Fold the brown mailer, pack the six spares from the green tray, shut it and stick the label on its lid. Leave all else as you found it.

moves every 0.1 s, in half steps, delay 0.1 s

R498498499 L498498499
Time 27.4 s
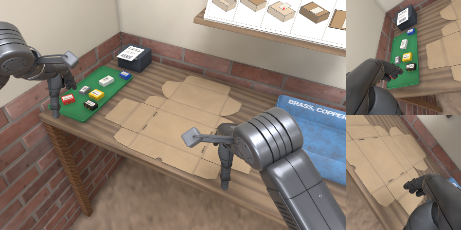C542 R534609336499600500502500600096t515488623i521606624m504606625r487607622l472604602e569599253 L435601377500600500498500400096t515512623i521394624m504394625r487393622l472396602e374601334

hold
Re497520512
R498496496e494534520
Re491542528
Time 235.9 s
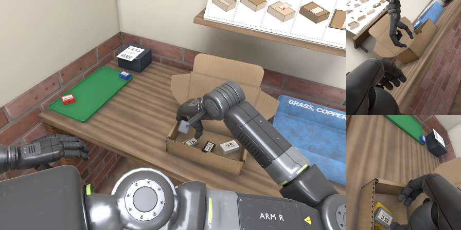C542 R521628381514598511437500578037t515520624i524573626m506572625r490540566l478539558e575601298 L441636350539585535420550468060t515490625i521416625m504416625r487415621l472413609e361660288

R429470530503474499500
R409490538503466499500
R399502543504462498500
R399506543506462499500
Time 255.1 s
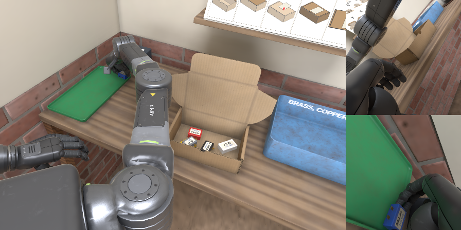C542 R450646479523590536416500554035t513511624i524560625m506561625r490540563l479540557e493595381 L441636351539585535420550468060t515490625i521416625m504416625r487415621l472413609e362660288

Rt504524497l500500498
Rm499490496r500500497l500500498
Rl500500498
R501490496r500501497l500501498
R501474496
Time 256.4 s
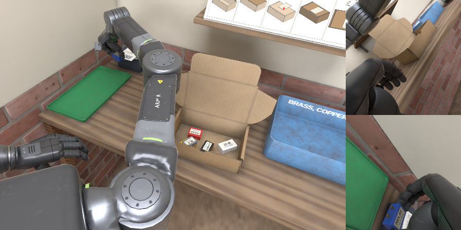C542 R448621475523590536416500554035t515511624i523561626m506561626r490543556l478542551e499582381 L441636351539585535420550468060t515490625i521416625m504416625r487415621l472413609e362660288

R499496497t500517498
hold
hold
R498496496
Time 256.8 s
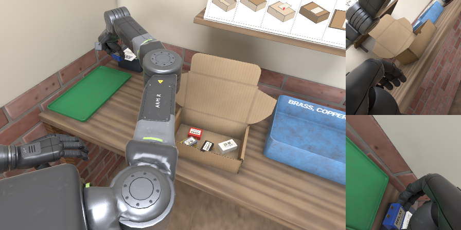C542 R448621475523591536416500554035t514511624i523561626m506561626r490543556l478542551e499582381 L441636351539585535420550468060t515490625i521416625m504416625r487415621l472413609e362660288

hold
R498496496
hold
Rt499516498
hold
R503496492
R518496466500496500500
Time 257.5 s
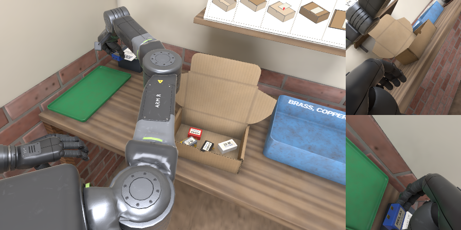C542 R447621475523591536416500554035t513511624i523561625m506561626r490543556l478542551e498581381 L441636351539585535420550468060t515490625i521416625m504416625r487415621l472413609e362660288

R532494437500492500500
R547494416500490500500t501518498
R551494406500488500500t502520498i499491497m500490496e617494465
R552496400500488500500t502522497i499490496m500489495e613496458
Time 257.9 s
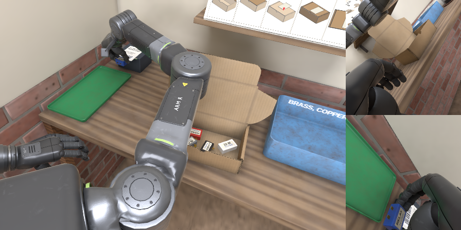C542 R455620462521590537413500550035t513511624i523561625m506561626r490543556l478542551e516581378 L441636351539585535420550468060t515490625i521416625m504416625r487415621l472413609e362660288

R551496399497488501500t502523497e601500454
R552496400498486499500m499489495e595506448
R555494400498486499500e592508442
R555494397498486499500e585510439
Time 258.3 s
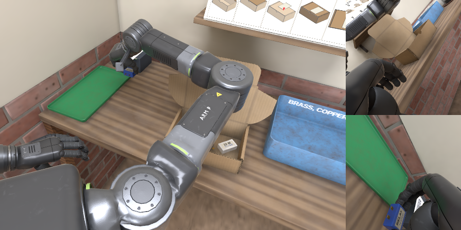C542 R465620442517590540409499541035t513511624i524560625m507561625r490543556l478542551e538581368 L441636351539585535420550468060t515490625i521416625m504416625r487415621l472413609e362660288

R554496399497488501500e577514436
R552494400497488501500e574510429
R554494401498488499500e570512424
R554494401498486499500
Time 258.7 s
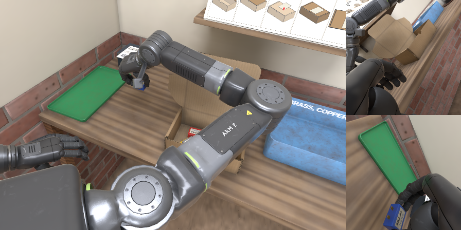C542 R477619422514590540406499533035t513511624i524560625m507561625r490543556l478542551e555583354 L441636351539585535420550468060t515490625i521416625m504416625r487415621l472413609e362660288

R554498401498486499500
R558496406498488499500
R562494414498488499500
R569494426498488499500
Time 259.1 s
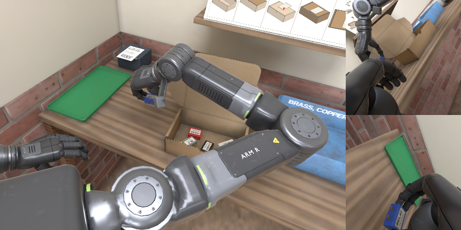C542 R488619403511590542403500525035t513511624i524560625m507561625r490543556l478542551e567587337 L441636351539585535420550468060t515490625i521416625m504416625r487415621l472413609e361660288

R575496439498488499500
R584496450498488499500
R591496462497490501500
R596494475499490502500e511532426
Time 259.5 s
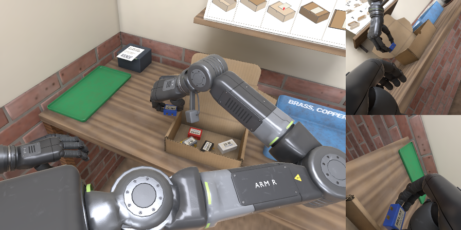C542 R504618391507590542401500517035t513511624i524560625m507561625r490543556l478542551e574593317 L441636351539585535420550468060t515490625i521416625m504416625r487415621l472413609e361660288

R604494488500490500500
R605498494500490500500t503523497
R600504498498492499500
R588514501498494499500
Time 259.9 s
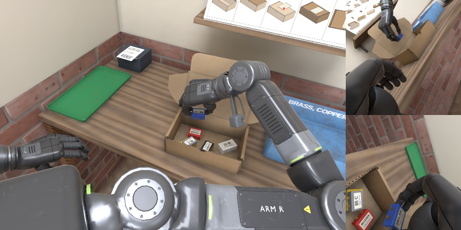C542 R525618388503590543401499510035t513511624i524560625m507561625r490543556l478542551e576598303 L441636350539585535420550468060t515490625i521416625m504416625r487415621l472413609e361660288

R574528504499494497500t503520498i499492498m499490496e500512483
R556544506t502518498i499493498m499491496
R538558508t502517498i499494498
R522566510i499493498
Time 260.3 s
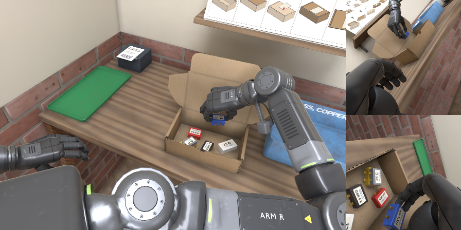C542 R540625389502590543400500507035t514511624i524561625m506561625r490543556l478542551e575600298 L441636350539585535420550468060t515490625i521416625m504416625r487415621l472413609e361660288

R511572509500498500500
R504568508t501519498i499492498
R501556506t501521497i498491497m499490495e500508500
R499542502t501523497i498490497m499489495e500508500
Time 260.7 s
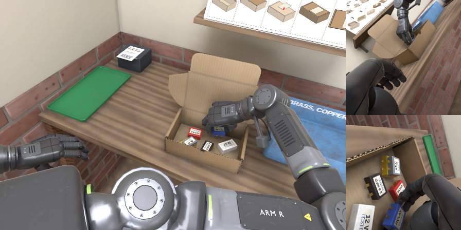C542 R542640391502591542400500505035t514511624i524561626m506561625r490543556l478542551e575601297 L441636350539585535420550468060t515490625i521416625m504416625r487415621l472413609e361660288

R497532501t501520498i498492497m500490496e500506500
R497520501t500510499i500496498m500495498e498504499 Le498494499
R498508499t501500500i501500500m501500500
Rt500499500i500501500m500501500
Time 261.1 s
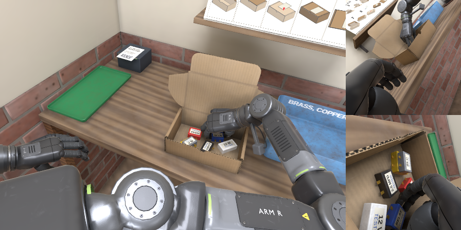C542 R542646391502590543400499506036t514510624i524561625m506561625r490543556l478542551e575602297 L441636350539585535420550468060t515490625i521416625m504416625r487415621l472413609e361660289

Rt500499500i500502501m500502500
Rt500499500i500502500m499502500
Rt500498500i500503500m500503500
Rt501494500i500512500m500512500r500498504l500498503
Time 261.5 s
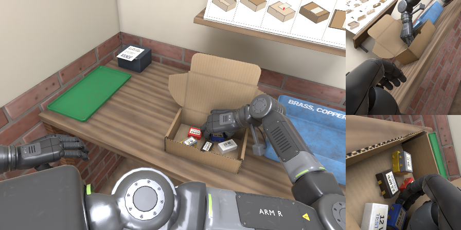C542 R543646391502591542400500506040t514508624i524563626m506563625r490543556l478542551e575602297 L441636350539585535420550468060t515490625i521416625m504416625r487415621l472413609e361660288

Rt501496500i500517500m500517500l500499503
Rt501499500r500498507l501498506
Rt500504500r500500504l500499504
Rt500505500r500500504l500500503
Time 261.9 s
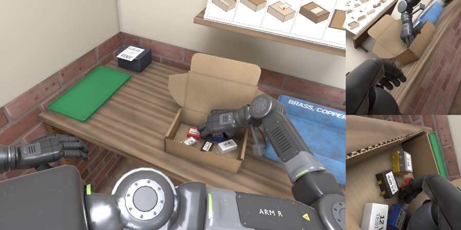C542 R542646391502591542400500506060t515505624i524579626m506579626r490541561l478540555e575602297 L441636350539585535420550468060t515490625i521416625m504416625r487415621l472413609e361660288

Rt500506500r500500502l500500502
R497486501t500505500r500500502
R498462499t500505500r500500502
R498438496t500503500l501500501
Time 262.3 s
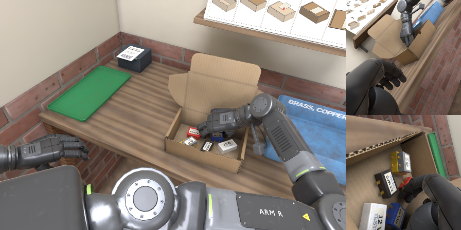C542 R542645391502591542400500506055t515511624i524580626m506580625r490541564l478540558e575602297 L441636350539585535420550468060t515490625i521416625m504416625r487415621l472413609e361660288

R496420492r500499501
R490412486498502499500r500499501
R480410479l500499501e501498503
R467414473498504499500e502502504
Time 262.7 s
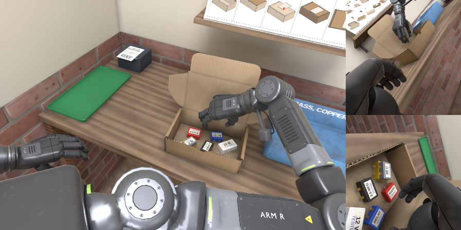C542 R541628389503591542400500506053t515513624i524580626m506580625r490540566l479540559e575600297 L441636350539585535420550468060t515490625i521416625m504416625r487415621l472413609e361660288

R454426469497506501500
R441436463497508501500
R430442458494508501500
R423446453494508501500
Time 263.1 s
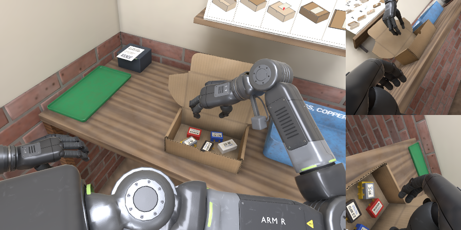C542 R532614382505591541401500511053t515513624i524580626m506580625r490540566l479539560e575600297 L441636350539585535420550468060t515490625i521416625m504416625r487415621l472413609e361659288

R419450453494510501500
R438462463e499496519
R467480480497504501500
hold
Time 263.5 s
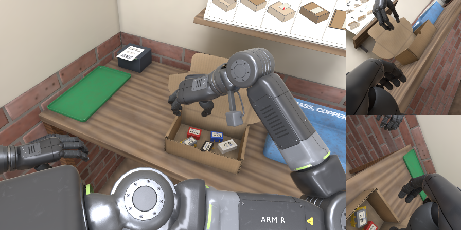C542 R518605373507592538401500516053t515513624i524580626m506580625r490540566l479539560e576598300 L441636350539585535420550468060t515490625i521416625m504416625r487415621l472413609e361659288

hold
R499498502
R497496501 L498498499
R498484499e505460479 L498486499e477474506
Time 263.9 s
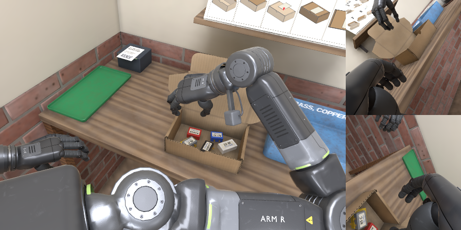C542 R518605374506593537401500517053t515513624i524580626m506580625r490540566l479539560e576598300 L441636350539585535420550468060t515490625i521416625m504416625r487415621l472413609e361659288

R499468497502500501500e508414460 L498468499502500501500e454438508
R498452496e509390458 L497452498e448412506
R499448497e506394470 L497448498e456410502
R499452502e505402479 L497454501e462414499
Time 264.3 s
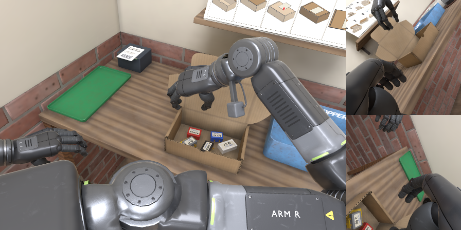C542 R518598373506593537401500517053t515513624i524580626m506580625r490540566l479539560e577584295 L441629350538585536419550468060t515490625i521416625m504416625r487415621l472413609e354649290

R498466503e504418483 L499468502498500499500e469426496
R495484504e501442488 L499486502e473450497
R496496502498500499500e499472494 Le484478502
L496502502498500499500
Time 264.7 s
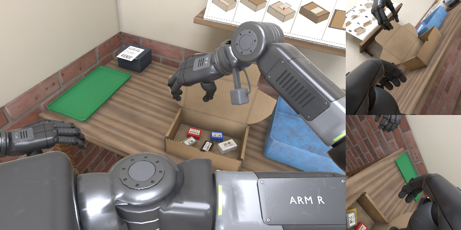C542 R518592373506593537401500517053t515513624i524580626m506580625r490540566l479539560e577567291 L441624350539585535419550468060t515490625i521416625m504416625r487415621l472413609e347633289

hold
L497496501
hold
B500500498
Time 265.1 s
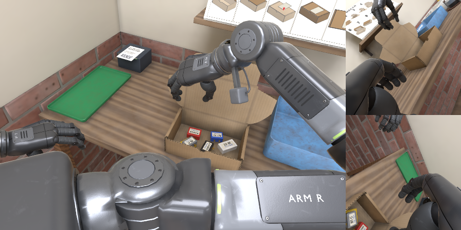C542 R518592374506593537401500517053t515513624i524580626m506580625r490540566l479539560e577566292 L441624350539585535419550468060t515490625i521416625m504416625r487415621l472413609e346633290

B500499490
B501498478
B501496465
B501495454
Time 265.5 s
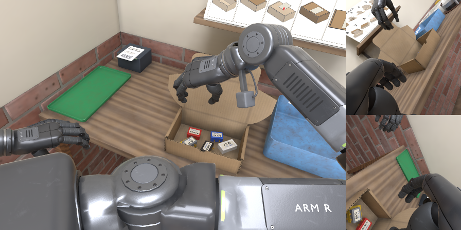C542 R523592371508593536402500521053t515513624i524580626m506580625r490540566l479539560e578566288 L445624351541585533418550471060t515490625i521416625m504416625r487415621l472413609e347633293

B501494443
B502493434
B502492428
B502492425
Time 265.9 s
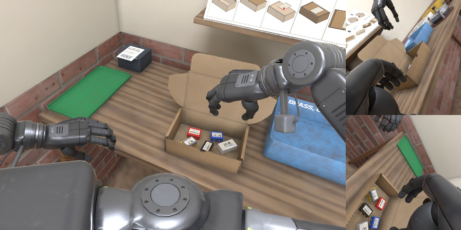C542 R543592357514593534408500538053t515513624i524580626m506580625r490540566l479539560e582566268 L462624352546585525414550486060t515490625i521416625m504416625r487415621l472413609e355633310

B502492424
B502492424
R497498501 B501492428
B501493433
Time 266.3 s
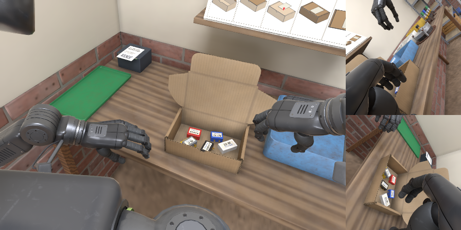C542 R564592335521593530418500558053t515513624i524580626m506580625r490540566l479539560e583566239 L485624348550585514413550506060t515490625i521416625m504416625r487415621l472413609e371633332

B501494443
B501495451
B501496462
B501498475
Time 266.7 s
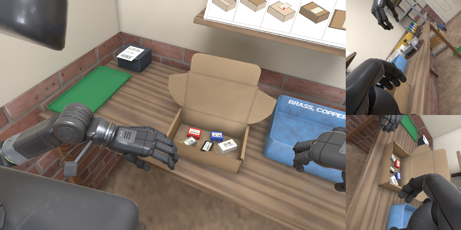C542 R576592316526593527429500570053t515513624i524580626m506580625r490540566l479539560e578566217 L500624342552585506416550520060t515490625i521416625m504416625r487415621l472413609e386633346

B501499489
hold
hold
hold
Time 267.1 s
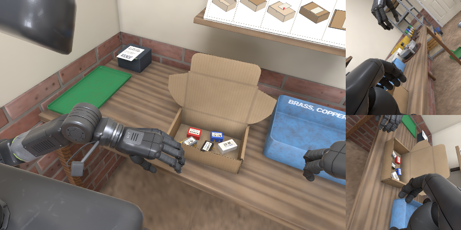C542 R578592313527593526431500573053t515513624i524580626m506580625r490540566l479539560e576566212 L502624341552585504416550523060t515490625i521416625m504416625r487415621l472413609e390633349

hold
Lt500501500
Lt500504500i498495501m500509497r500504500
Lt500512500i496487501m500529483r500519492l502513500
Lt500518499i495482499m501537465r502540472l505535491
Lt501517498i496486498m502527459r502538455l507546467
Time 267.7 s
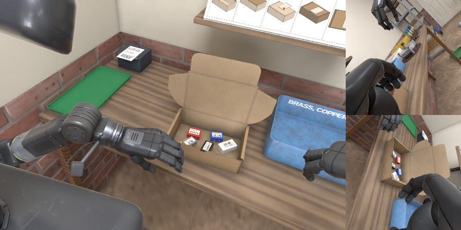C542 R578592313527593526431500573053t515513624i524580626m506580625r490540566l479539560e576566212 L502624341552585504416550523061t515495625i519409626m504428621r487422620l473416610e390633349

Li498492498m502513470r503522456l504532453
Lt500505499i499497499m501504486r501506473l502512462
Lm500502493l500500484
Lm500500495r500500497
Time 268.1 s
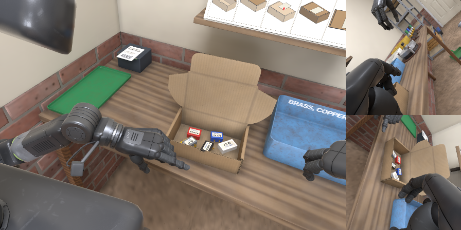C542 R578592313527593526431500573053t515513624i524580626m506580625r490540566l479539560e576566212 L502624341552585504416550523071t515512623i516395624m506456579r490460570l478462565e390633349

Ri499501500 Lm500500497r500500498l501500498
Rt500496501i498506501m500491496
Rt500487501i495515501m499474483
Rt500480500i495518500m500466464 Ll500500499
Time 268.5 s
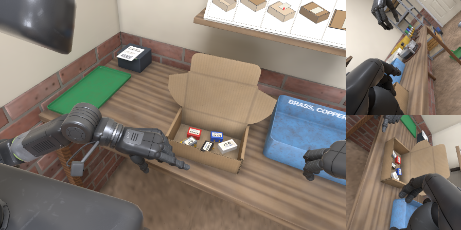C542 R578592313527593526431500573053t515512624i523582626m506578625r490540566l479539560e576566212 L502624341552585504416550523072t515513623i515395624m506456574r490460566l479461561e390633349

Rt500480498i494516498m500475457
Ri495511497m501489468
Rm501499486
Rm501499495
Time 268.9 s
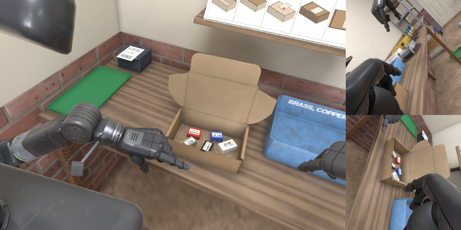C542 R578592313527593526431500573069t515490624i516603625m506544580r490540566l479539560e576566212 L502624341552585504416550523072t515513623i515395624m506457574r490460566l479461560e390633349

hold
R498496518502494501500t500508501i500496501m500499498 L499492516502502501500t500494501i499504501
R498494554503480507500t500514501i500490502 L500472553506508502500t500488502i499509502
R500490589505468511500t500515501i500489501 L503454589510514499500t500485501i500511501
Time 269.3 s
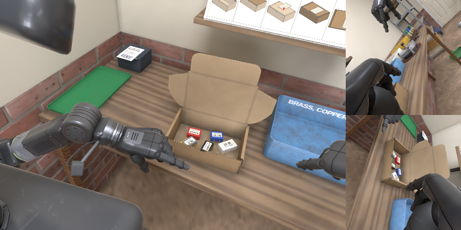C542 R578592314526593527430499572069t515490624i515605624m507543575r490540566l479539560e577566213 L502623342552585504416549523071t515512623i515396624m506457574r490460566l479461560e390632350

R501490607507464512500t500512500i500487500 L505448604512518501500i500513501
R499490610508464513500t500512500i500488500 L504446606512518501500i500511500
R497490604508464513500t500507500i500488500 L502444600512516501500i500511500
R497488601508464513500t500505500i500494500 L502444598512516501500t500499498i500508500
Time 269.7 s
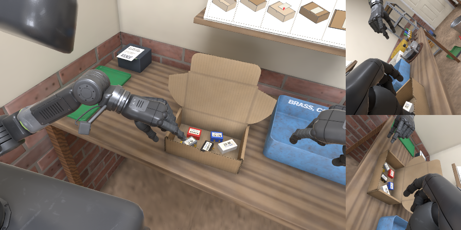C542 R578590334511593535416490553044t515507624i515588625m506543574r490540566l479539560e590571235 L504613361552585505419546537047t515495626i515411626m506457574r490460566l479461560e393620360

R497488601508464510500t500501500i500499500 L503444596512518501500t500493500i500503500
R497488604508462510500t500507500i500495500m500500499r500500499l500500499 L502444600512518501500t500495500i500502500
R500488604507464512500t500501500i500498500m500501500r499500500l501500500 L502446598512516501500t500496500
R500488604508464513500t501505500i501492500m500500499r500500499l500500499e483510647 L502444598514516500500t500497500
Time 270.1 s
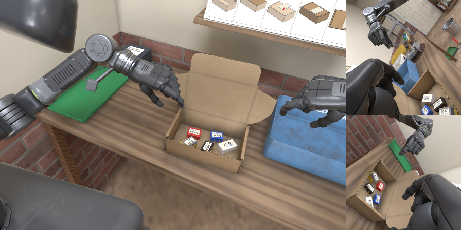C542 R577588356493591540406480528035t515513624i515582625m506543574r490540566l478539559e595577263 L505602382552585505425543550039t515491625i515418626m506457574r490460566l479461560e401609367

R499488598509466511500t500498500i500501500m500500501r500500501l500500501e470496641 L501446595514514500500t500499500i500502500
R497488590508468510500t500498500e457486640 L501450588512514501500t500501500i500500499
R498492568506476506500e457482611 L500462565509510501500t500499500i500502500
R497494548504484505500 L500472546507508500500t500498500i500499500
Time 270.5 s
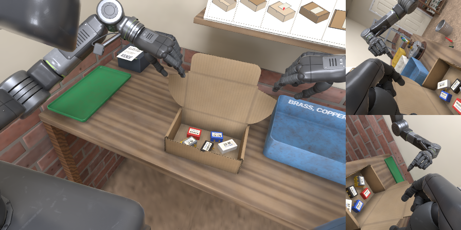C542 R577586377474587541405470502032t515514624i515579625m506543574r490540566l478539560e590578293 L506592402553585507431538562036t515490625i515420626m506457574r490460566l479461560e413594372

R499492538503486502500 L500476536506506502500
R500492539503486502500r500500499 L500476536506506502500
R497494537502488504500 L499480533504504501500
R494496523 L498486521503502499500
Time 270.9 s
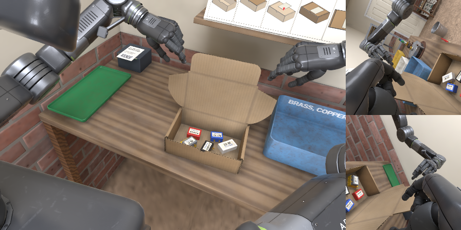C542 R577585386466585540406467490034t515513624i515580625m506543575r490540567l478539560e580572310 L506587411552585507434535567035t515488624i515419625m506457574r490460566l479461560e421582373

R494498506500498500500
R499498494
R499496494501500498500 L498498496
hold
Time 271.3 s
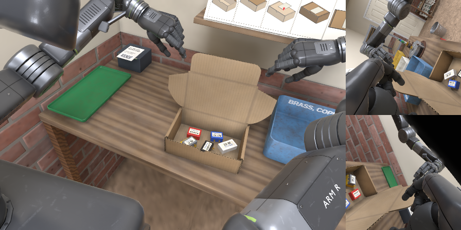C542 R576585390463585539407466487034t515513624i515580625m506543575r490540566l478539560e575568317 L506585414553585507435534568035t515488624i515419625m506457574r490460566l479461560e424578373

R494498498
hold
hold
hold
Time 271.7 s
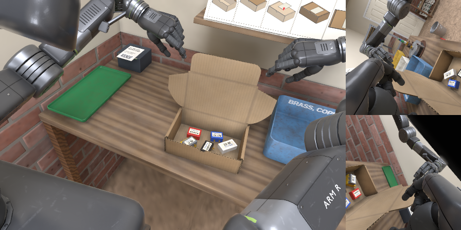C542 R576585390464585539407466487034t515513624i515580625m506543575r490540566l478539560e575568317 L506585414553585508435534568035t515488624i515419625m506457574r490460566l479461560e424578373

Le515506496
Le523512494
Le526514493
L497498498e524510492
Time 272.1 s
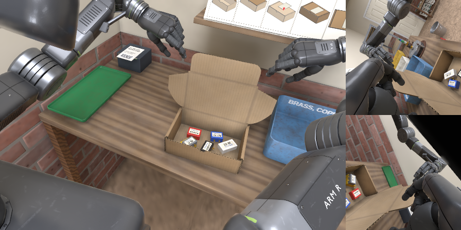C542 R576585390464585539407466487034t515513624i515580625m506543575r490540566l478539560e575568317 L506585414553585508435534568035t515488624i515419625m506457574r490460566l479461560e426580372

Le524508492
hold
hold
hold
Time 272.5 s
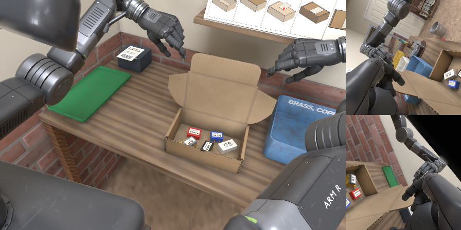C542 R576585390464585539407466487034t515513624i515580625m506543575r490540566l478539560e575568317 L506585414553585508435534568035t515488624i515419625m506457574r490460566l479461560e430583371

hold
R490518501499500502500 L504518498
R486538507498502503500 L511538498498498499500
R483552510 L517552500496498499500
R483548510498502503500 L516550501496498499500
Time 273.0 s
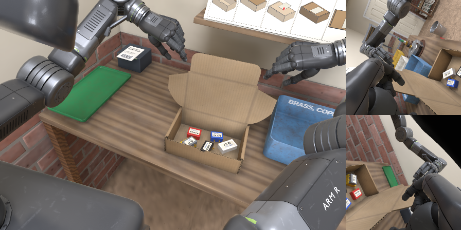C542 R575589391463585538407465487034t515513624i515580625m506543575r490540566l478539560e575571317 L508589414553585508435535567035t515488624i515419625m506457574r490460566l479461560e430585370

R484546509497502505500 L514546500494496498500e499516497
R486540507494506506500 L511540498492492497500e493518500
R488528504490512508500 L503528499487486498500e489524498
R491516499487518513500 L501516496481482497500e488532497
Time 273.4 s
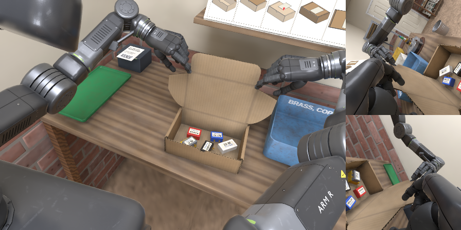C542 R573599393461584537408462491034t515513624i515580625m506543575r490540566l478539560e575577317 L511599414553585505433538564035t515488624i515419625m506457574r490460566l479461560e430589370

R494510494483522518500 L496510495476478496500
R497504493481526518500 L496504495473476497500
R497500493481526518500 L496502495473474497500
R496502492481526518500 L494502494473472497500
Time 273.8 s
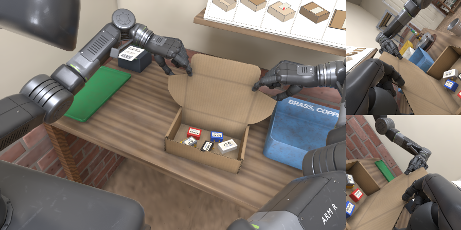C542 R572602393457584533413452509034t515513624i515581625m506543575r490540566l478539560e579583312 L512602414554584500425548546035t514488624i515419626m506457574r490460566l479461560e427597369

R494502491482528519500e526524455 L496504492473472497500t501499500
R494502491483530518500 L494502491475472495500
R493502488483530518500t502500500 L495502489476470496500
R492502490485530519500t503500500 L496504488477470494500t503500500
